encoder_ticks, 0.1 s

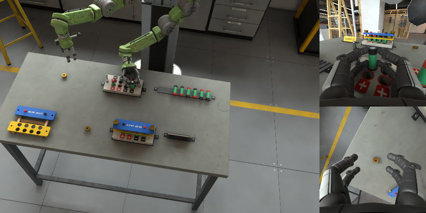R joints 34 7 79 26 122 145 50, 487 -470 155, 0 0 -100, 79 61 0, 68, tips 18 -42 146, 18 42 147, -18 42 147, -18 -42 147. L joints -57 12 24 37 58 94 -10, 555 -88 63, 94 35 0, 35 -94 -1, 15, tips 19 15 146, 18 -16 146, -18 -15 146, -18 16 146. Torso joints 747. Base. Camera 1629 131 1548, -54 -2 -84, -14 99 6
2433,2122,2950,2342,3438,3701,2622,68,18,-42,146,18,42,147,-18,42,147,-18,-42,147,1395,2181,2315,2470,2710,3112,1932,15,19,15,146,18,-16,146,-18,-15,146,-18,16,146,747,0,0,2048

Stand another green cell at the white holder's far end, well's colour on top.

2433,2122,2950,2342,3438,3701,2622,68,18,-42,146,18,42,147,-18,42,147,-18,-42,147,1396,2193,2303,2458,2708,3112,1945,1,19,2,141,18,3,138,-18,3,138,-18,-3,138,747,0,0,2048
